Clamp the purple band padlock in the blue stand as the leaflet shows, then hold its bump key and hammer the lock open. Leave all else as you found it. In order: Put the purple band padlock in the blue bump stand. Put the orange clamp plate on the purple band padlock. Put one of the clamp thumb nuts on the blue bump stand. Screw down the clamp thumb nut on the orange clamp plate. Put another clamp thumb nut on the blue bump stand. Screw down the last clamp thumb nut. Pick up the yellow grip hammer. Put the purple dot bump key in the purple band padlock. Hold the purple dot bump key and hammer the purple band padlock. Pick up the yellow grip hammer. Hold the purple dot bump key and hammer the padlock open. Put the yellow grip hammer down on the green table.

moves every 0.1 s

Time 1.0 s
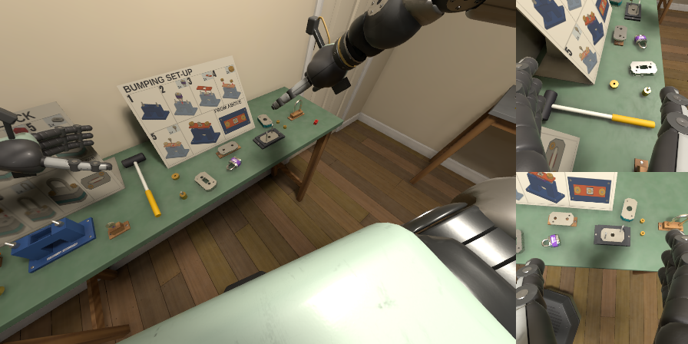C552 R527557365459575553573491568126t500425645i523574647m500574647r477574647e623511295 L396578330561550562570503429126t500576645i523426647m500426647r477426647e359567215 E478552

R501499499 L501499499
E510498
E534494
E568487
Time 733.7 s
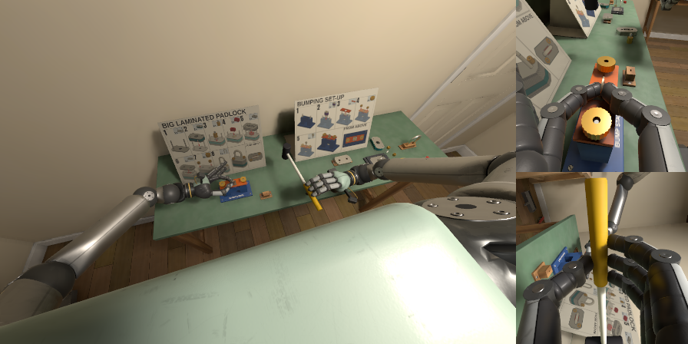C558 R550644319405501468499400502012t500483645i523513646m500512646r477511646e631570293 L472661337591524533533503406000t500507644i523410639m500494646r477414642e386609245 E484558

R479498487503499501500
R472497482503499501500
R466496479503500501500
R461496475504500501500e497504504
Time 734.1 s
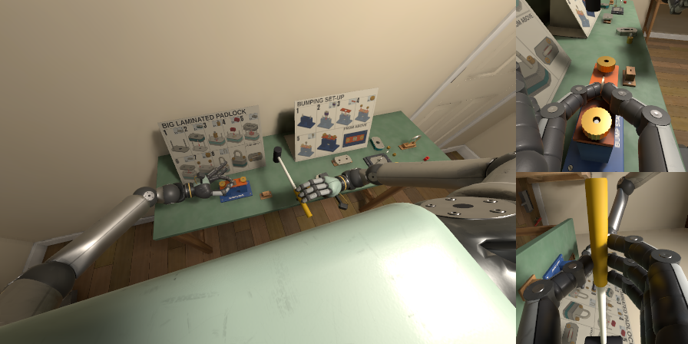C558 R538644313405500468500400498012t500482645i523513646m500512646r477511646e631571292 L472661337591524533533503406000t500507644i523411640m500494646r477416643e386609245 E484558

R458496473504499502500
R457495473504500503500
R458495472503500503500
R461495473503500503500
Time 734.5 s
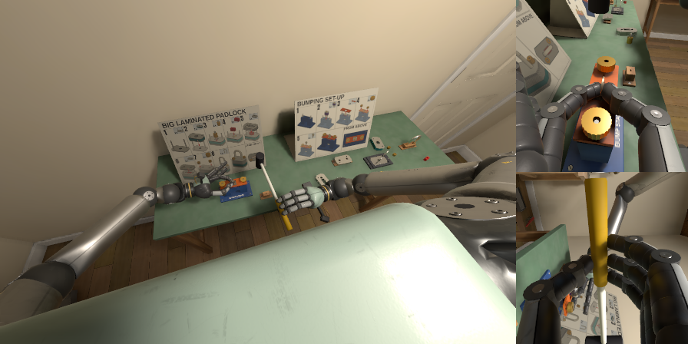C558 R520642301406498467504400494012t500482645i523513646m500512646r477511646e629575294 L472661337591524533533503406000t500507644i523411640m500494646r477417643e386609246 E484558

R462496475503500502500
R465499481503500501500
R468501486502500501500
R472503490
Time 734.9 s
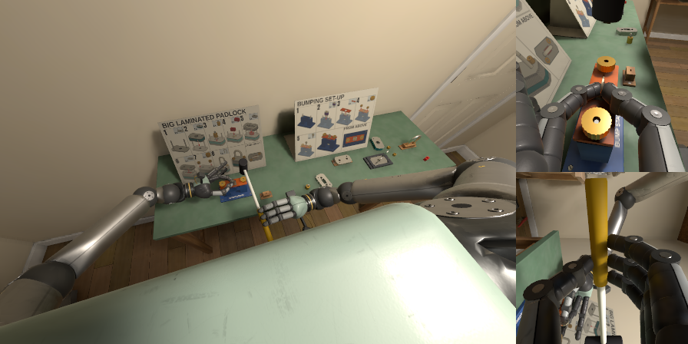C558 R505641293406497467507401491012t500482645i523513646m500512646r477511646e625582296 L472661337591524533534503406000t500507644i523411640m500494646r477417643e386609246 E484558

R477503492
R482503495
R488502496
R493501497
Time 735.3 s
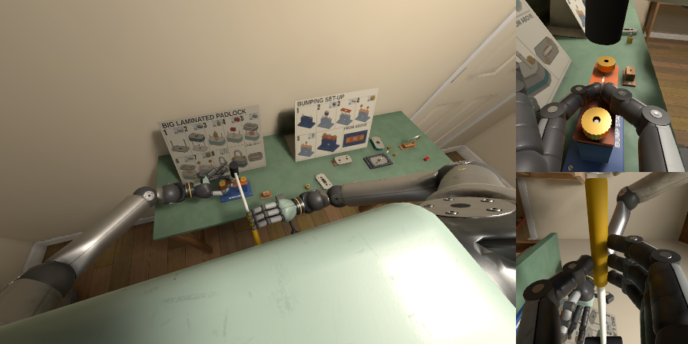C558 R497643291406497467507401491012t500482645i523513646m500512646r477511646e621588298 L472661337591524533533503406000t500507644i523411640m500494646r477417643e386609246 E484558

hold
R500499499
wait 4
R499499498
hold
hold
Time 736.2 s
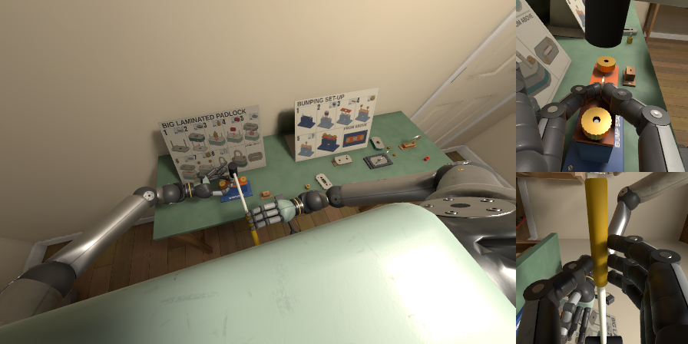C558 R496643291406497467507401491012t500482645i523513646m500512646r477511646e621588298 L472661337591524533534503406000t500507644i523411640m500494646r477417643e386609246 E484558

hold
L499500500500510500500
L498500502500518500500
L498499502500514500500
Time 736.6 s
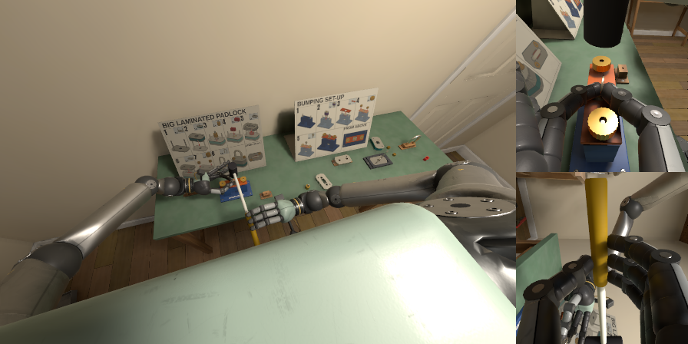C558 R496643291406497467507401491012t500482645i523513646m500512646r477511646e621588298 L472661338595523518518503402000t500507644i523411640m500494646r477417643e387606255 E484558

hold
hold
hold
R501475492509500502500
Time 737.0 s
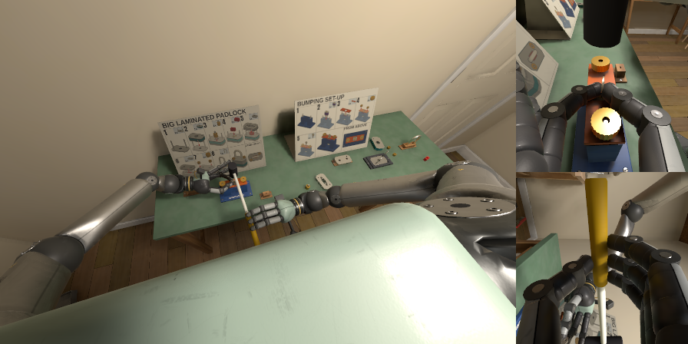C558 R496642290406497467507401489012t500482645i523513646m500512646r477511646e621588298 L472661337596523517516503401000t500508644i523411640m500495646r477417643e388605259 E484558

R501448488519500505500
R491422492527500508500e517462500
R481417497528500510500e511469504
R486474496509500504500e498497505
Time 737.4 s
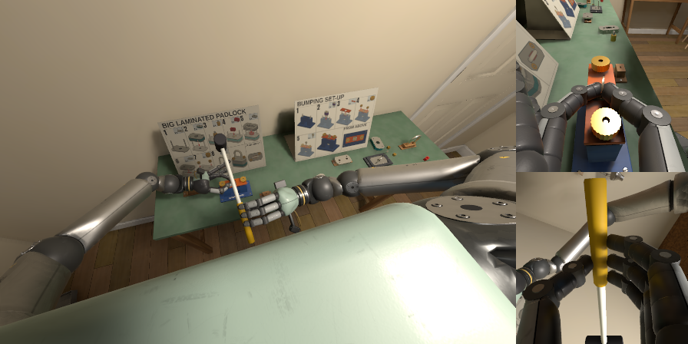C558 R492612288406498466518412456012t500482645i523512646m500512646r477511646e628574298 L471661338596524517516503401000t500508644i523411640m500495646r477417643e388605259 E484558

R498547494485500495500e486526504
R507589500471500490500e478542504
R511599507467500489500e472548502
R513592509470500490500e471545499
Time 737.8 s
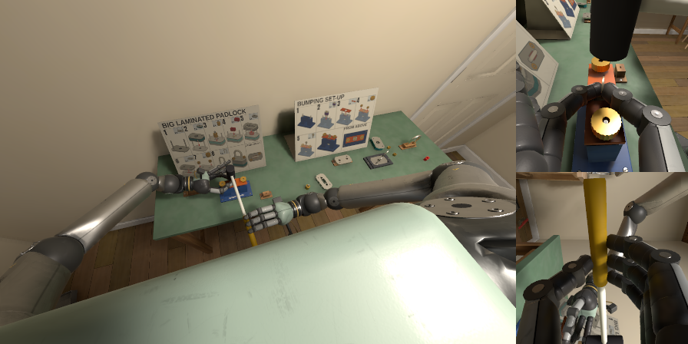C558 R495650289406497467504400497012t500482645i523512646m500512646r477511646e619589299 L471661337596524517516503401000t500508644i523411640m500495646r477417643e388605258 E484558

R515523503493500497500
R516442497519500505500t500521491i500491496m500490496r500485494
R513417493527500508500
R499470492510500503500i500486494r500491496
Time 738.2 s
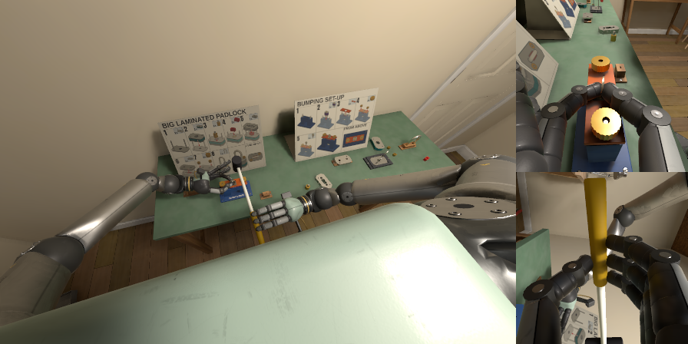C558 R501633289406498466509403478012t500482645i523512646m500512646r477511646e626580297 L471661338596524517517503401000t500508644i523411640m500495646r477417643e388605259 E484558

R487527494491500497500
R487532497490500497500i500488495r500488495
R494511499497500499500
Rr500490496
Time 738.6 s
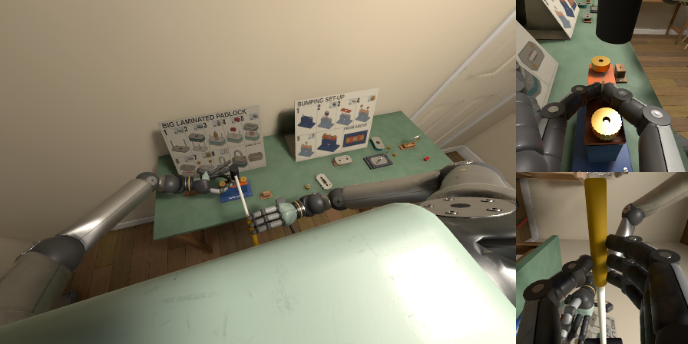C558 R497643288406498466506401490012t500482645i523512646m500512646r477510646e622587297 L472661337596523517516503401000t500508644i523411640m500495646r477417643e388605258 E484558

hold
hold
R501499500
R509499502
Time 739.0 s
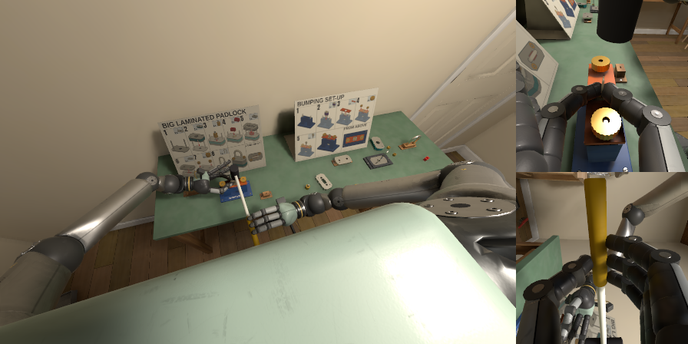C558 R498643288406498466506401490012t500482645i523512646m500512646r477510646e622587297 L472661337596524517516503401000t500508644i523411640m500495646r477417643e388605258 E484558

R519499504
R528499505
R532499507
R538501512
